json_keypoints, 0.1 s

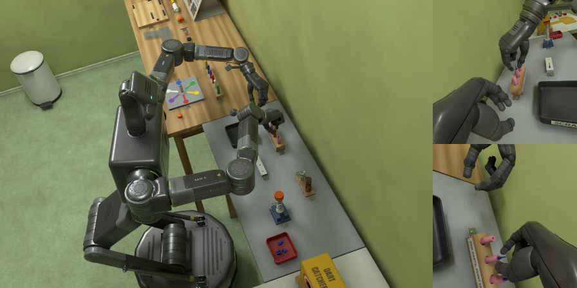R 514 207 78, 27 -11 -96, 58 81 7, 6, tips 15 31 125, 16 60 126, 7 43 71, -10 41 63, -22 40 57. L 452 368 78, -11 -41 -91, -72 66 -22, 20, tips 15 -30 124, 24 -65 126, 6 -64 125, -10 -40 66, -21 -39 60. Base. Camera 416 -1013 1466, -8 64 -76, 99 -3 -14
{"right": {"points": [481.6, 219.8, 193.1, 506.2, 196.5, 77.3, 521.1, 217.6, 79.1], "thumb": [14.9, 31.0, 125.0], "index": [15.9, 60.5, 125.6], "middle": [6.5, 43.3, 71.3], "ring": [-9.9, 40.8, 63.2], "little": [-21.9, 40.2, 57.4]}, "left": {"points": [464.6, 416.7, 186.4, 437.6, 380.7, 73.4, 466.1, 354.4, 82.0], "thumb": [14.7, -29.7, 123.9], "index": [23.6, -64.7, 125.6], "middle": [5.9, -64.3, 125.2], "ring": [-9.7, -40.3, 66.1], "little": [-21.0, -38.7, 59.9]}, "base": [0.0, 0.0, 0.000]}

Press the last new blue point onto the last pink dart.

{"right": {"points": [481.6, 219.8, 199.3, 506.5, 197.0, 83.5, 520.8, 217.1, 85.2], "thumb": [15.0, 31.9, 124.5], "index": [16.1, 60.8, 125.7], "middle": [6.5, 43.1, 72.7], "ring": [-9.9, 40.7, 65.2], "little": [-21.9, 40.2, 58.2]}, "left": {"points": [464.7, 416.8, 186.3, 437.5, 380.9, 73.3, 466.3, 354.2, 82.0], "thumb": [14.3, -29.5, 124.0], "middle": [5.9, -64.2, 125.2], "ring": [-9.7, -40.4, 66.1], "little": [-20.7, -38.7, 59.9]}, "base": [-0.1, 0.0, 0.000]}
